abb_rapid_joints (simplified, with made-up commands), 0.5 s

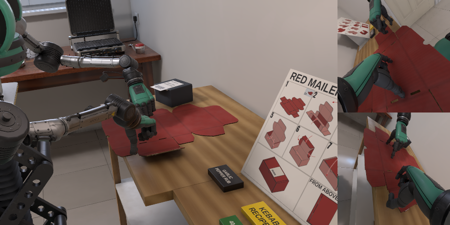R joints 10 55 -35 114 64 -40 -25, 395 -146 28, 8 11 -99, 56 82 14, 30, tips 16 16 107, 16 78 107, 6 44 74, -10 40 66, -22 39 60. L joints 34 32 -47 88 72 -64 -59, 453 73 13, 7 -1 -100, -5 100 -1, 70, tips 15 11 123, 15 -103 124, 6 -43 73, -10 -41 65, -21 -39 59. Torso joints 304. Base. Camera 199 -1184 543, 25 90 -36, 95 -30 -8
T_ROB_R: MoveAbsJ [9.8,54.9,-35.5,113.6,64.0,-40.4,-25.1], v10, fine, tool0;
T_ROB_R: g_MoveTo 29.7;
T_ROB_R: Set_thumb [16.4,16.1,106.8];
T_ROB_R: Set_index [15.9,78.0,107.3];
T_ROB_R: Set_middle [6.0,43.6,74.0];
T_ROB_R: Set_ring [-9.9,40.1,66.0];
T_ROB_R: Set_little [-21.6,39.5,59.7];
T_ROB_L: MoveAbsJ [34.0,32.4,-46.7,88.2,72.3,-64.0,-58.7], v10, fine, tool0;
T_ROB_L: g_MoveTo 69.7;
T_ROB_L: Set_thumb [14.9,11.4,123.0];
T_ROB_L: Set_index [15.1,-103.2,124.4];
T_ROB_L: Set_middle [6.1,-43.3,72.8];
T_ROB_L: Set_ring [-9.7,-40.6,64.6];
T_ROB_L: Set_little [-21.2,-39.2,58.6];
Set_torso [304.4];
Set_base [0.0,0.0,0.0];

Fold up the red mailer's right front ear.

T_ROB_R: MoveAbsJ [9.0,50.1,-38.8,111.4,56.6,-39.7,-22.5], v100, fine, tool0;
T_ROB_R: Set_thumb [17.0,15.3,106.4];
T_ROB_R: Set_index [15.7,78.1,107.4];
T_ROB_R: Set_middle [6.0,43.6,74.1];
T_ROB_R: Set_ring [-9.9,40.2,66.2];
T_ROB_R: Set_little [-21.4,39.5,59.8];
T_ROB_L: MoveAbsJ [33.9,31.9,-46.9,86.8,72.6,-63.8,-59.9], v20, fine, tool0;
T_ROB_L: g_MoveTo 66.6;
T_ROB_L: Set_thumb [14.8,9.2,123.8];
T_ROB_L: Set_index [15.5,-102.4,124.7];
T_ROB_L: Set_middle [6.1,-43.4,72.9];
T_ROB_L: Set_ring [-9.8,-40.8,63.9];
T_ROB_L: Set_little [-20.6,-39.2,57.9];
Set_base [0.0,0.1,0.0];
